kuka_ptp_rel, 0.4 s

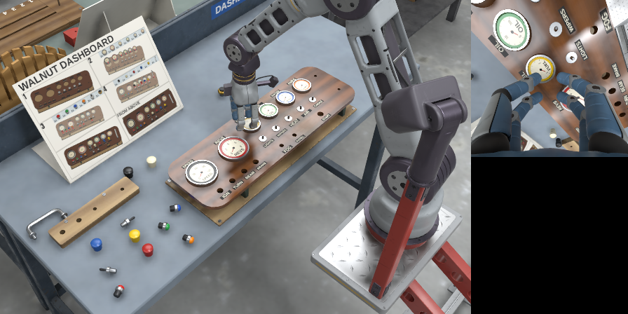R joints -4 25 116 -1 39 -142, 750 36 110, -1 -1 -100, -84 54 0, 23, tips 19 -20 146, 18 20 146, -18 20 147, -18 -20 147. Torso joints 441. Base. Camera 1 848 1184, 46 -48 -74, -72 -69 0

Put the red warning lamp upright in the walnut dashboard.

GRIP(23.0)
SET_base({forward 0.0, left 115.2, turn_left -0.11})
